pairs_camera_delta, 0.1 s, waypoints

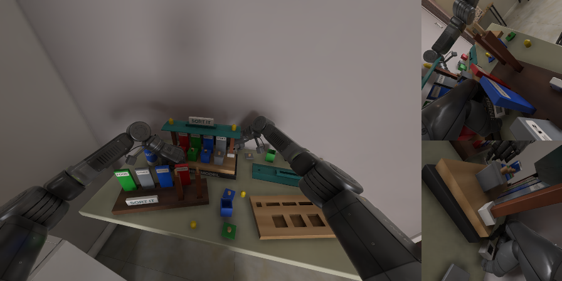R 121 46 755, 2 50 86, -100 -3 4, 29, tips 15 16 124, 15 77 125, 7 44 75, -10 40 66, -21 39 60. L -142 128 599, 3 71 70, -99 -8 13, 29, tips 15 -16 124, 15 -78 126, 6 -44 74, -10 -40 66, -22 -39 59. Base. Camera 498, 0 -81 -58

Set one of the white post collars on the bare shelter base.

R: position x=+1 y=+0 z=+0 rotation rx=-0.4 ry=+0.7 rz=-0.1 grip=-6 thumb thumb_x=+0 thumb_y=+7 thumb_z=+0 index index_x=+0 index_y=-5 index_z=+0 middle middle_x=+0 middle_y=+0 middle_z=+0 ring ring_x=+0 ring_y=+0 ring_z=+0 little little_x=+0 little_y=+0 little_z=+1 | L: position x=+0 y=+0 z=+0 grip=-1 thumb thumb_x=+0 thumb_y=+0 thumb_z=+0 index index_x=+0 index_y=+0 index_z=+0 middle middle_x=+0 middle_y=+0 middle_z=+0 ring ring_x=+0 ring_y=+0 ring_z=+0 little little_x=+0 little_y=+0 little_z=+1 | base forward=+0 left=+1 turn_left=+0.0
